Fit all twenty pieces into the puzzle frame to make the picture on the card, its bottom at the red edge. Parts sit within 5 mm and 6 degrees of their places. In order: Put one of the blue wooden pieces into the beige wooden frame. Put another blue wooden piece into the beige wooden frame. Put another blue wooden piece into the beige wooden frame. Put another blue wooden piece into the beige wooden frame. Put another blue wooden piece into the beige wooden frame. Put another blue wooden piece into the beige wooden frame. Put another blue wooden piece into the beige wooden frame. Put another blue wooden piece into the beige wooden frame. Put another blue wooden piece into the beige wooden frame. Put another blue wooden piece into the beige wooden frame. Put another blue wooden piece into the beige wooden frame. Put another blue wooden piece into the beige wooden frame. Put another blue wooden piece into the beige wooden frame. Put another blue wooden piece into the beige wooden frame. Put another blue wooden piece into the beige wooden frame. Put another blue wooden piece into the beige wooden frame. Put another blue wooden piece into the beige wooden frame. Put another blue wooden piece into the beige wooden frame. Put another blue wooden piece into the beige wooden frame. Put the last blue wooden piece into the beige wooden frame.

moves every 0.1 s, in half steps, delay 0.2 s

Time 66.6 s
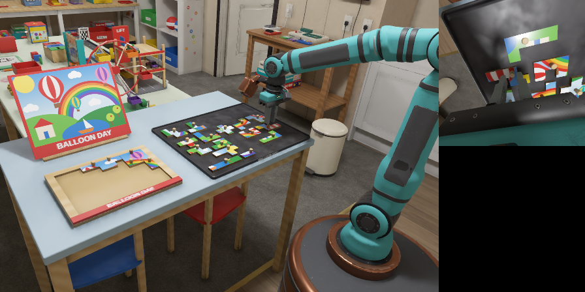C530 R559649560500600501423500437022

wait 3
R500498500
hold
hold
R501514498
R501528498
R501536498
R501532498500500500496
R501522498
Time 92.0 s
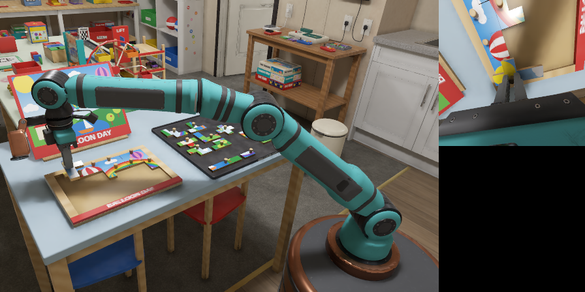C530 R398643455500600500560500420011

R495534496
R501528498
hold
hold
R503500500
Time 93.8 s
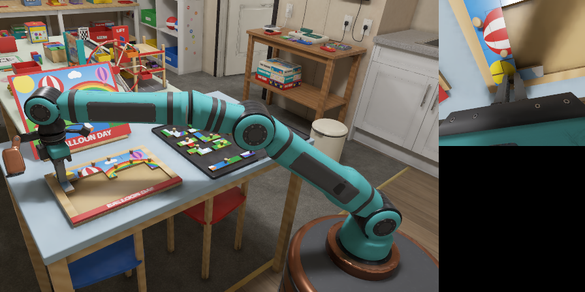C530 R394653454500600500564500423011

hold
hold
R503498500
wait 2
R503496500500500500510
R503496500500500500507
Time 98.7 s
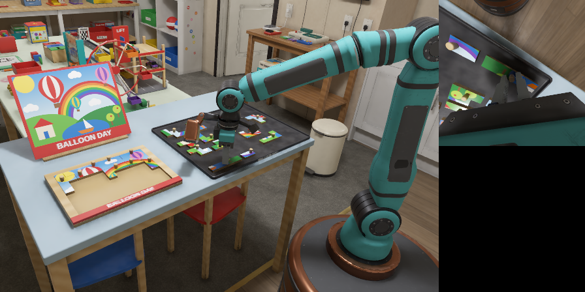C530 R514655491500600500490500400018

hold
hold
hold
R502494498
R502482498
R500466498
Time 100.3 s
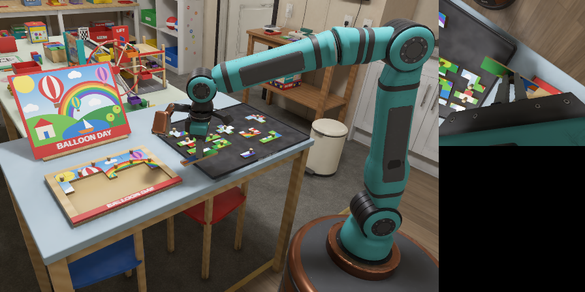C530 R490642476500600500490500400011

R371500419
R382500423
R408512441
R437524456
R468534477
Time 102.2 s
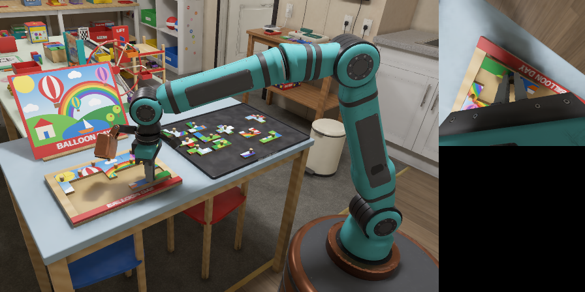C530 R458651457500600500490500400011

R506510499
R506508499
hold
hold
hold
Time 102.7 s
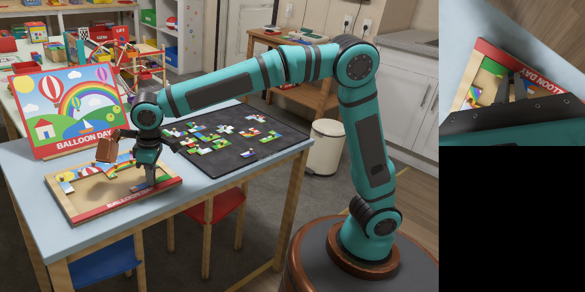C530 R458655456500600500490500400011

R502498498500500500510
R502498498500500500507
hold
hold
R502494500
R502476500
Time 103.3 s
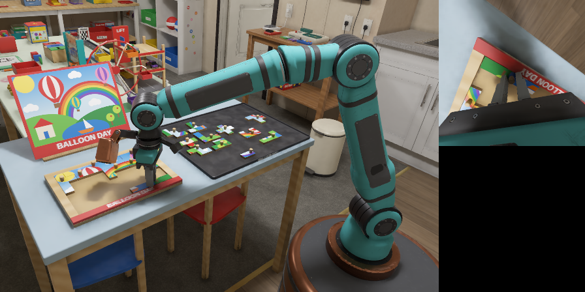C530 R458655456500600500490500400018

R504456502
R511440509
R522438522500500500504
R545448552
R568460582
R591476608
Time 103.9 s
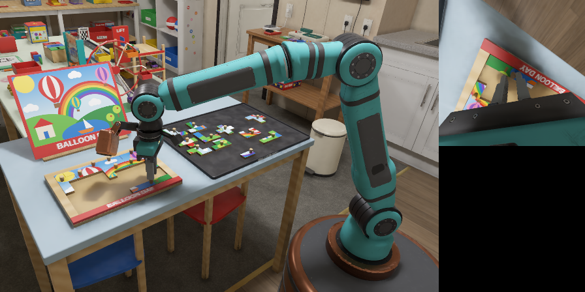C530 R459648458500600500490500400022

R602490620
R609502626
R609508630
R611510630
R609512632
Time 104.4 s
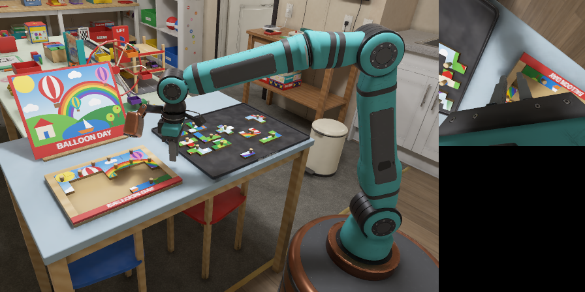C530 R475643477500600499490499400022

R611510630
R609508630
R605510624
R598516615
R577518591
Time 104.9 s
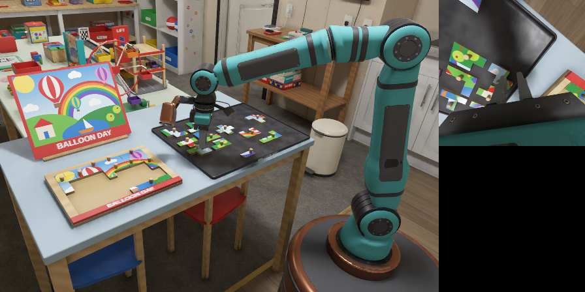C530 R497646503500600499490499400022

R554516563
R530510535
hold
hold
hold
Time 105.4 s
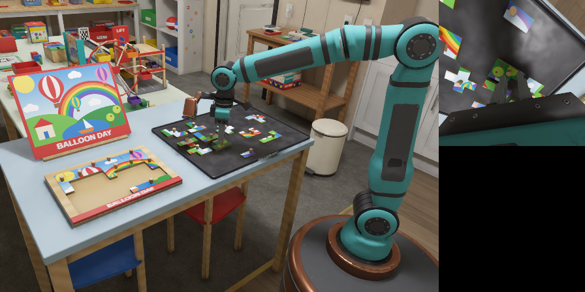C530 R511649520500600499490499401022

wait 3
R502512498
R502526498
R502534498
R502532500500500500496
R502520500
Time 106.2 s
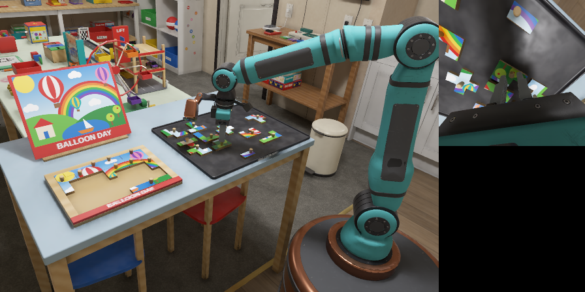C530 R511651521500600500490500400022

R502512500
hold
R502500498500500502482
hold
hold
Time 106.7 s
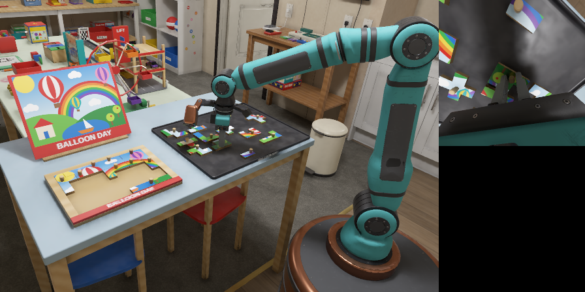C530 R511656521500600500490500400018

hold
R502496500
R502482500
R500466498
R493444489
R479434474
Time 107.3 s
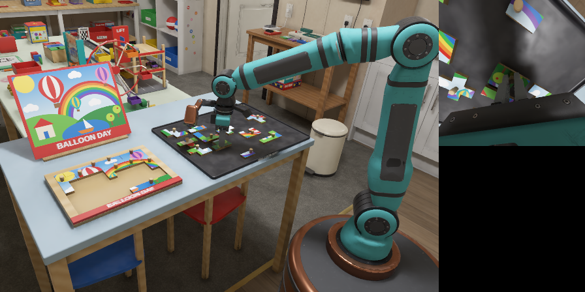C530 R511656521500600500490500400011

R453434444
R424442415
R397462389
R384480374
R379492367500500500500
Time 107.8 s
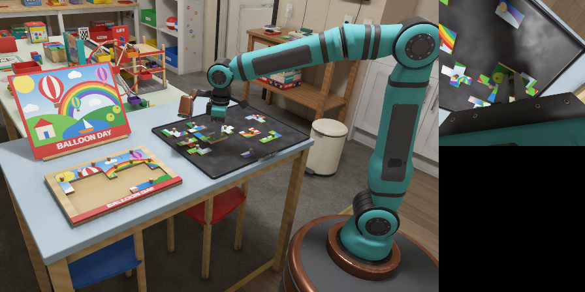C530 R505645515499600500490500400011

R376498365
R376500364
R376502364
R380502367
R389502378
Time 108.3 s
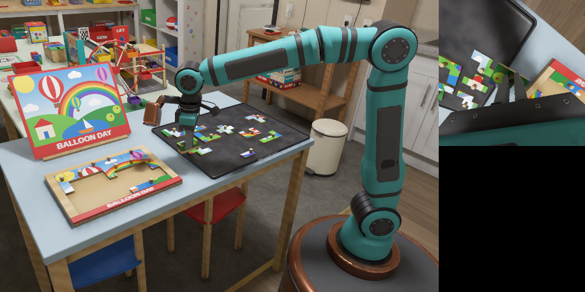C530 R481642490500600501490501400011

R414512404
R439524434
R468536465
R486540483
R497534494
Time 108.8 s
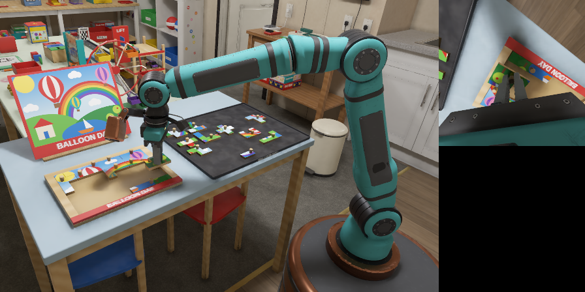C530 R461644468500600501490501400011

R502524498
hold
hold
hold
R502498500
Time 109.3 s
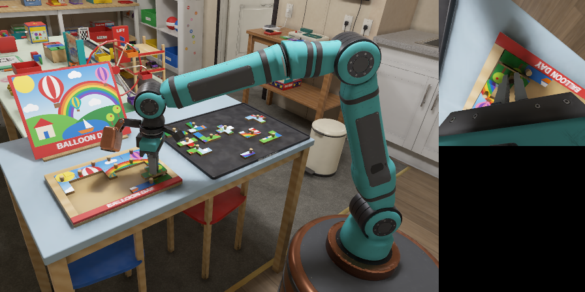C530 R459651466500600500490500400011

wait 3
R500500498
R500502498
R500506498
R502508500
R504510500
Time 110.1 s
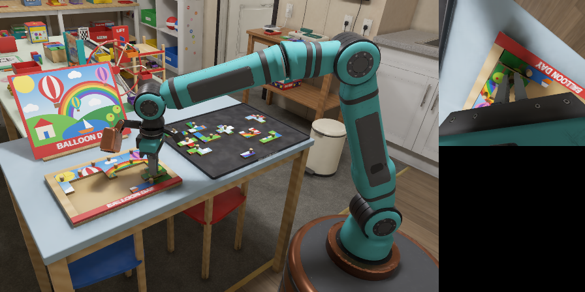C530 R459652466500600500490500400011

R504508500
R504508500
R504506500
hold
hold
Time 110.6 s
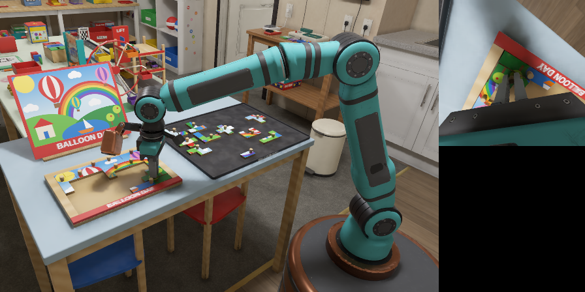C530 R459654466500600500490500400011

hold
R504498500500500500510
R502498500500500500507
hold
hold
R502494498
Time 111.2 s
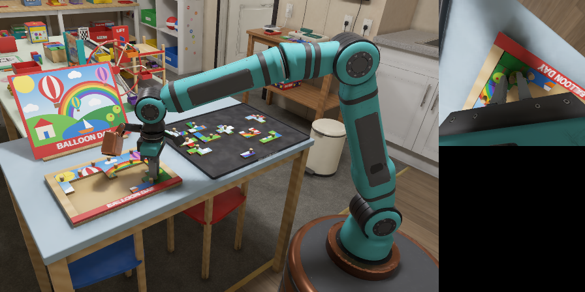C530 R459655466500600500490500400021

R504476498
R504454500
R507438511
R509436529500500500504
R518448563
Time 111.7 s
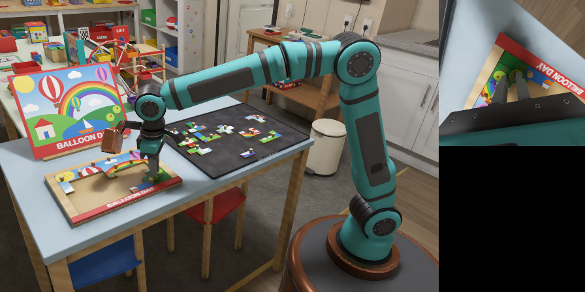C530 R459651466500600500490500400018

R527462596
R537478627
R540490645
R543498653
R543504654
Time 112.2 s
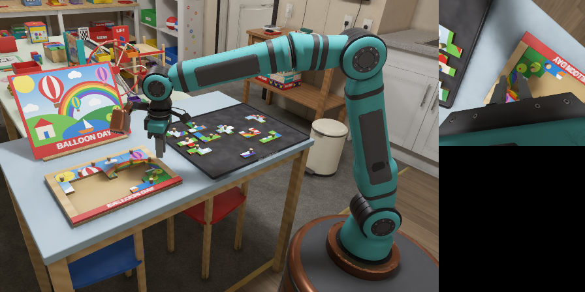C530 R463643481500600500490500400022

R544508656
R546508656
R544508658
R546508656
R544508656
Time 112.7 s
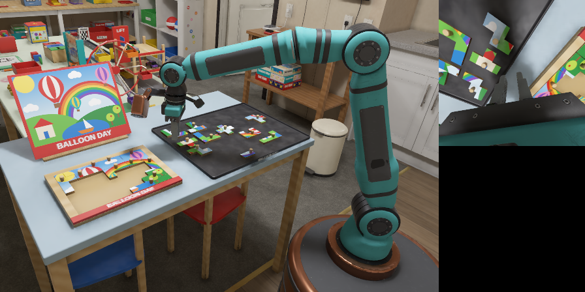C530 R471644512500600499490499400022

R543506654
R541510651
R540516639
R531518609
R524516576
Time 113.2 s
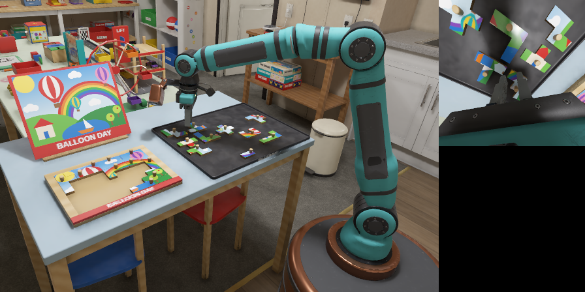C530 R480646543500600499490499401022

R512508541
hold
hold
hold
hold
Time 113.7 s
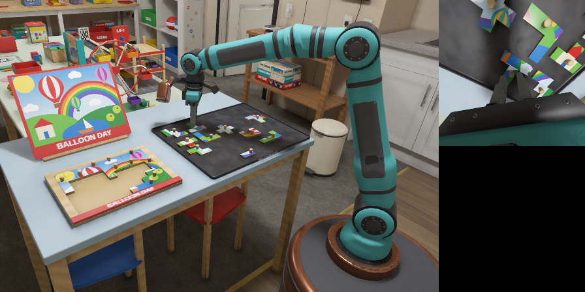C530 R483649555500600500490500400022

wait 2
R502514498
R502528500
R502536500
R502532500500500500496
R502520500
R502512498
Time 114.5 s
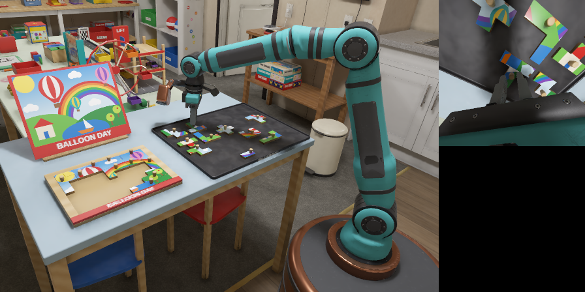C530 R483653556500600500490500400022

hold
R502500498500500500482
hold
hold
hold
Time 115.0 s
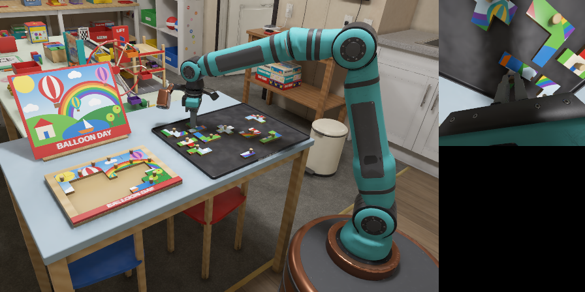C530 R483656556500600500490500400011

R502494500
R502482500
R502464498
R499444486500506502500
R491432469500512502500
R477434434500528500500
R464442402500542500500
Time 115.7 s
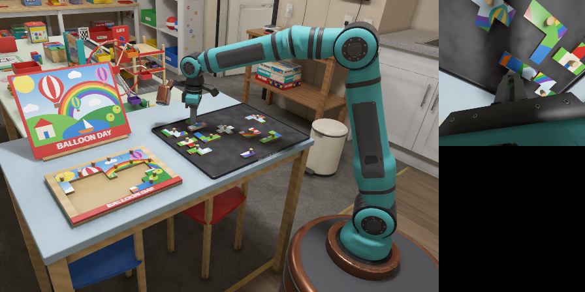C530 R483651555500600500489500401011

R452460370500556500500
R447478354500564500500
R445490345500568500500
R443496342500570500500
R442498341498570501500
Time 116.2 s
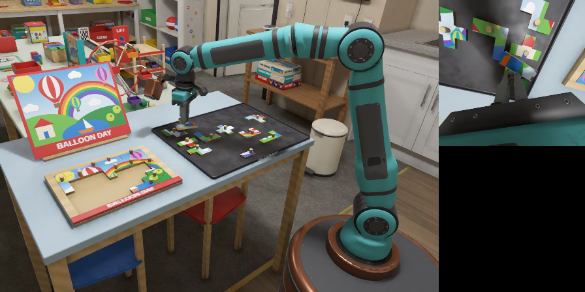C530 R475642534500600500458500409011

R442498340498570501500
R443498341498568501500
R441500341499568501500
R442500340500570500500
R442498341500570500500
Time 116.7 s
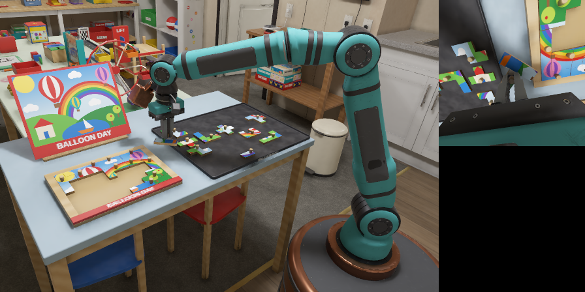C530 R463643503500600500421500439011

R441500341500570500500
R442498342499568502500
R445498348499566502500
R450500360498562501500
R462510391498548500500
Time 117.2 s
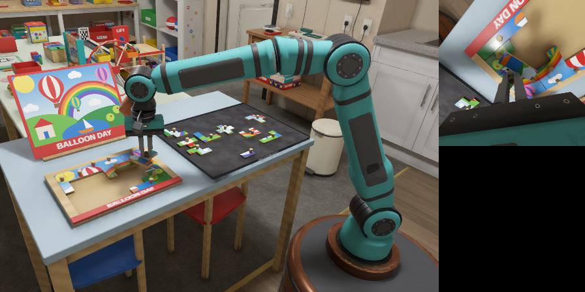C530 R451643472500600501402500481011

R473522424498534500500
R487534458
R495538480
R501534492500504500500
R502526498
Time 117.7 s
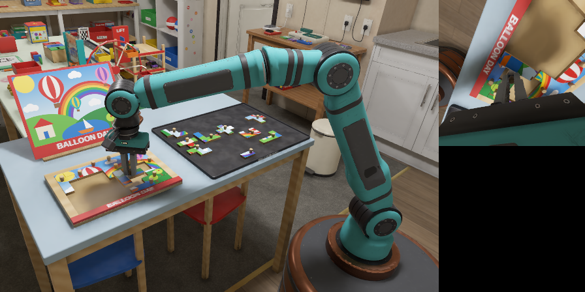C530 R444647454500600500400500509011

hold
hold
hold
hold
hold
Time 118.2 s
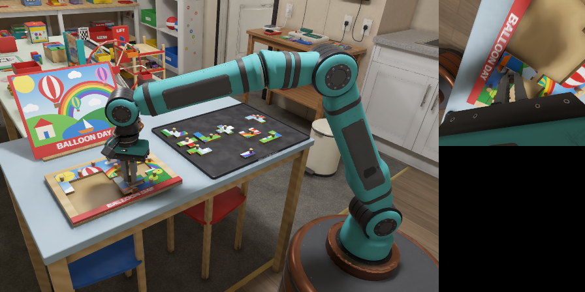C530 R444651454500600500401500510011

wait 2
R502504498
R502510498
R502514498
R504512498
R506508499500498502500
R506506499
hold
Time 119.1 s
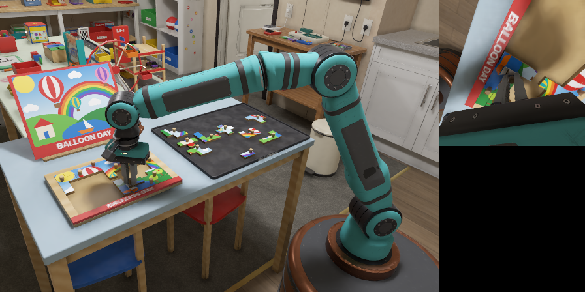C530 R444654453500600500401500510011

hold
hold
hold
R504498498500500500510
R504498498500500500507
hold
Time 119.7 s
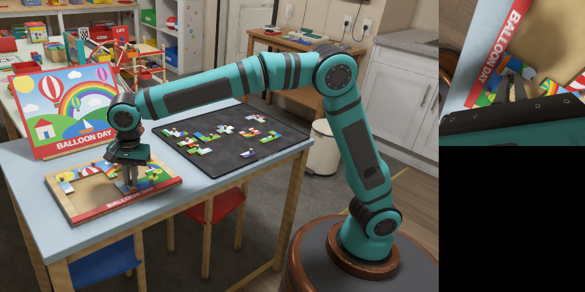C530 R444655453500600500400500509011

hold
R502494500
R502476500
R502454502
R505438514
R509436531500500500504
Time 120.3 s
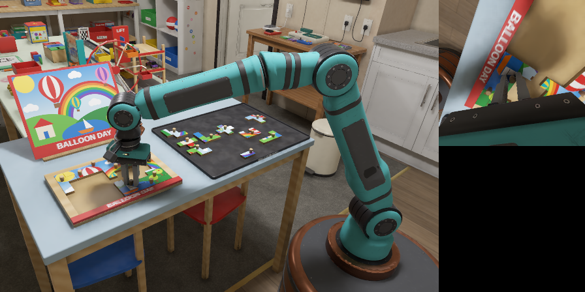C530 R444653453500600500400500509018

R519448571
R528462610
R538476645
R544490665
R545502673
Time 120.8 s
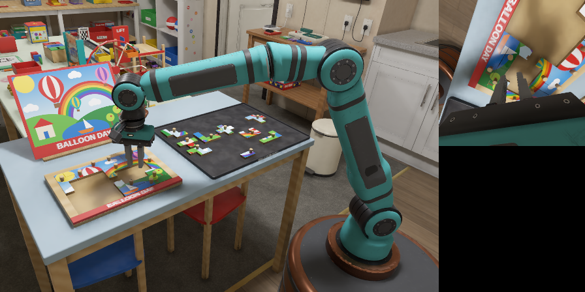C530 R447643465500600500400500509022

R545508676
R545512676
R546512678
R546508678
R545508676
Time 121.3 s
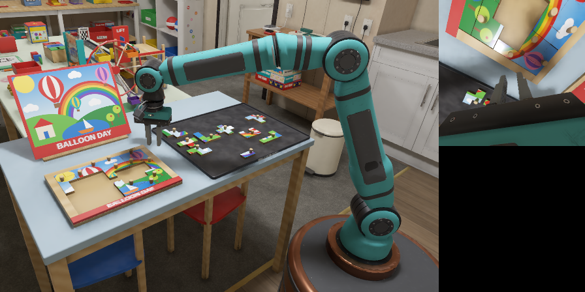C530 R455644499500600499400500509022

R543512671
R542516657
R532518623
R523516586
R513510545
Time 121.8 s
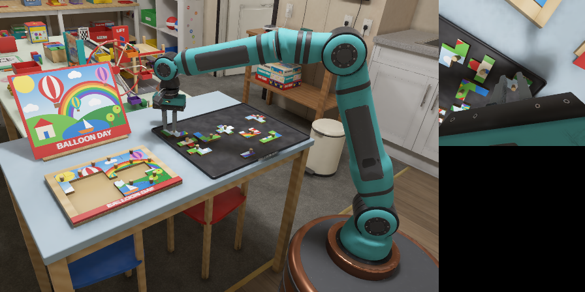C530 R463647533500600499400500509022

hold
hold
hold
hold
hold
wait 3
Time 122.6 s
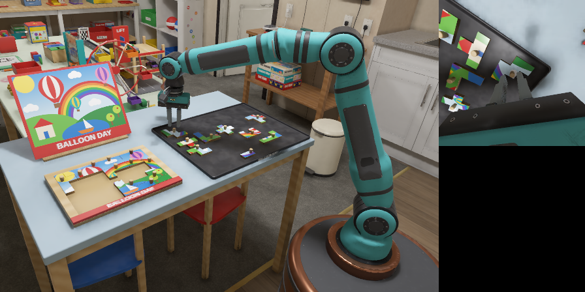C530 R465649541500600500400500509022

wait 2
R500514500
R500528500
R500536500
R502530500500502500496
R502518500
R504510498
R502504498
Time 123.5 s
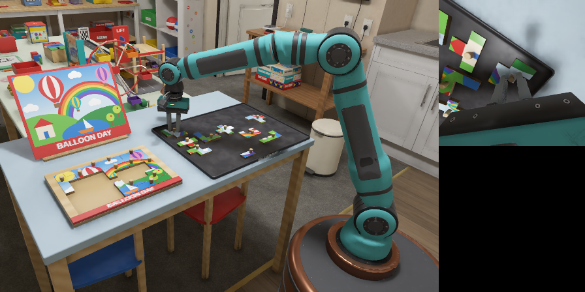C530 R465655541500600500400500510018

R502500498500500500482
hold
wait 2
R502494500
R502482500
R502466498500498500500
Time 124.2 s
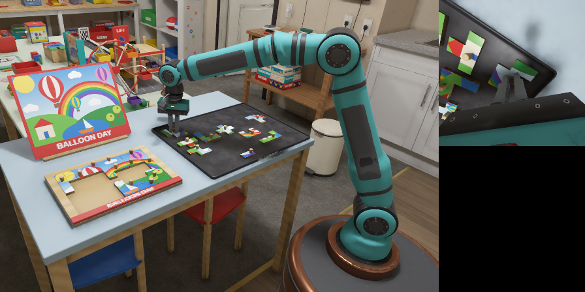C530 R465656541500600500401500510011

R499446486500490500500
R495434466500480500500
R481432429500456502500
R471440394500434500500
R463460360500412500500
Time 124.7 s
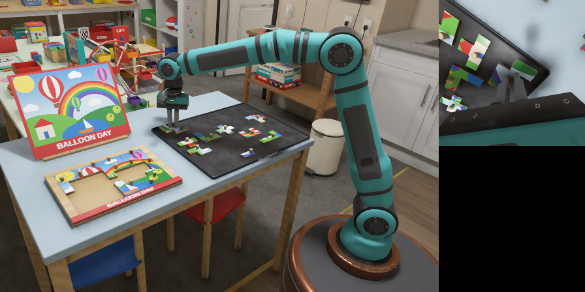C530 R464648539500600500400500504011

R458478342500400500500
R456492333500394500500
R456498330499392502500
R455500329499392502500
R456502330497392500500
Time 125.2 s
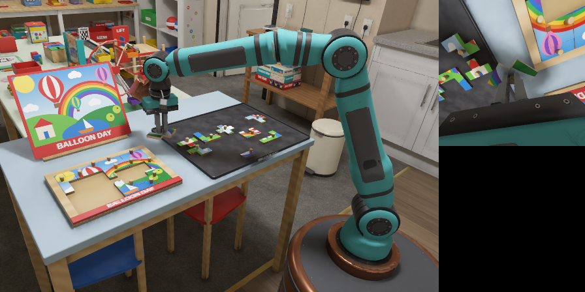C530 R457642511500600501416501446011

R456500337497396500500
R461502349497404500500
R468512381498424501500
R478524416498448501500
R489534455498472500500
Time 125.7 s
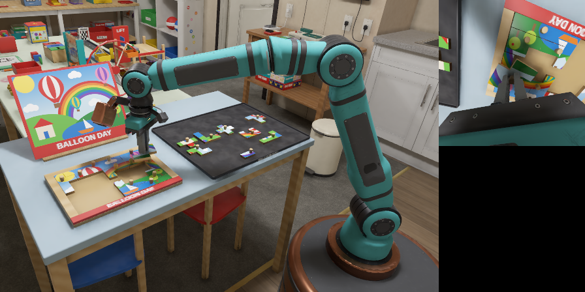C530 R448643479500600501472501404011

R497540480
R501534494500496500500
R502524498
hold
hold
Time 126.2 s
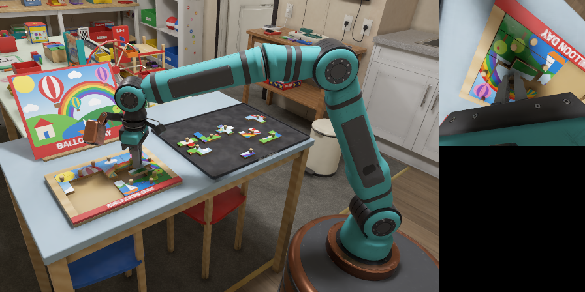C530 R445650471500600500489500401011

R502500500
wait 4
R502498498
R504502498500502500500
R504506498
R504508500
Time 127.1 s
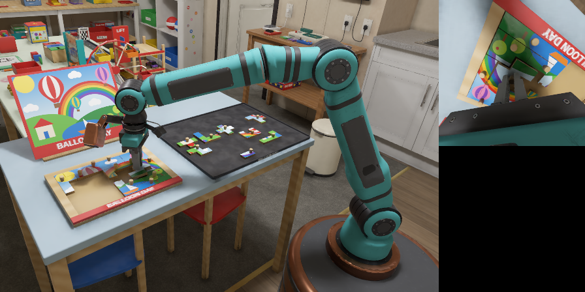C530 R445651471500600500489500401011

R504510500
R504508500500498502500
R504508500
R504504500
R504502500
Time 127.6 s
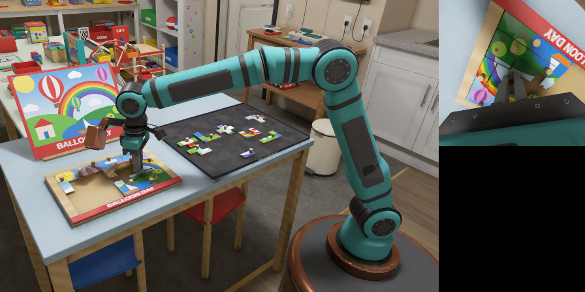C530 R446654471500600500489500401011

R504500500
hold
hold
R502498500500500500510
R502498500500500500507
hold
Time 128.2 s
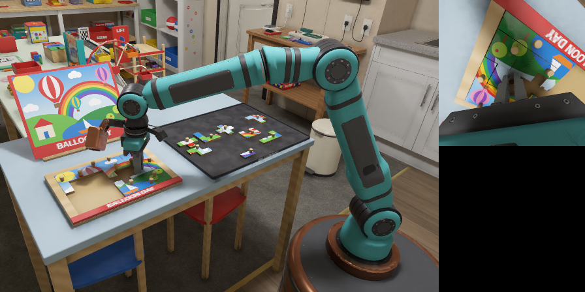C530 R446655471500600500489500401012

hold
R502486498
R502466498
R510446501500502500500
R521436508500508500500
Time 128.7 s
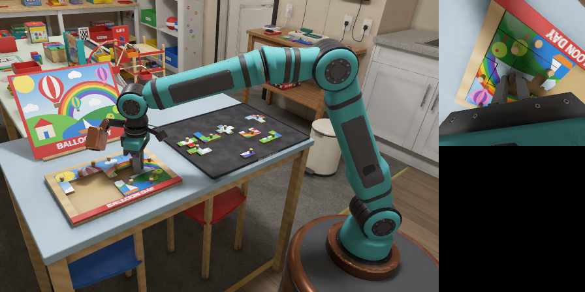C530 R446654472500600500489500401018

R548440519500522500504
R585454534500540500500
R618470548500558500500
R644482557500570500500
R656494563500576500500
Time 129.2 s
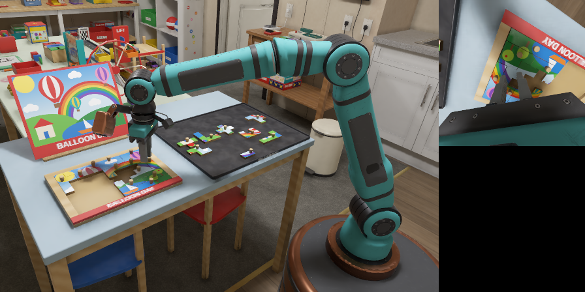C530 R454644475500600500477500403022

R660502566500578500500
R662506566502578499500
R663510566502578499500
R662510565502578499500
R663510567501578499500
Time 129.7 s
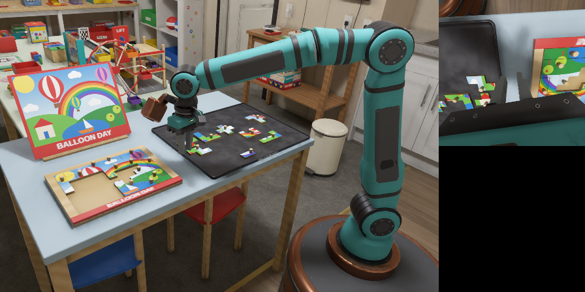C530 R484644488499600500431499427022

R661508566501578498500
R662506568501578498500
R657506565501576498500
R652512562500574500500
R630518552500562500500
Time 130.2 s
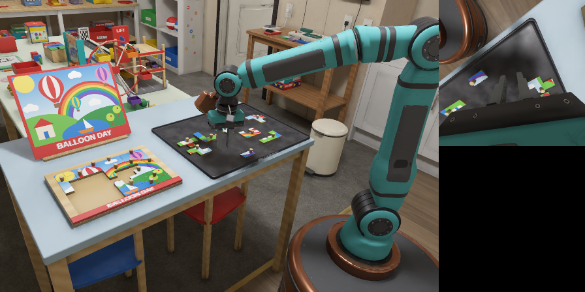C530 R515646501500600500404500473022

R598518540502546498500
R559514525502528498500
hold
R512502503
hold
